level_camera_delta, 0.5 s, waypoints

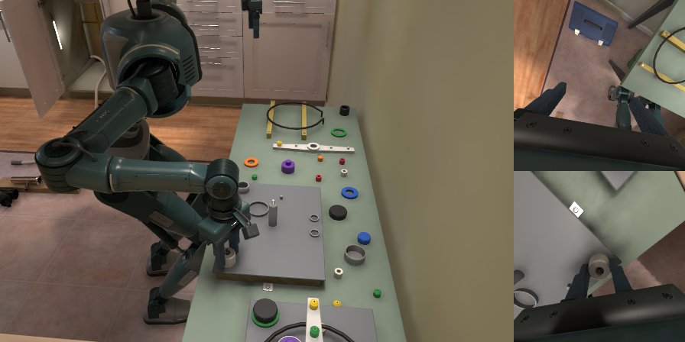R -65 676 616, 0 100 0, -60 0 -80, 35. L -12 491 1593, 0 100 0, 16 0 -99, 110. Base. Camera 741, 0 59 81, 100 0 0

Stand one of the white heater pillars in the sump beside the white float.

R500501500500500500510 L500500500 B500500500
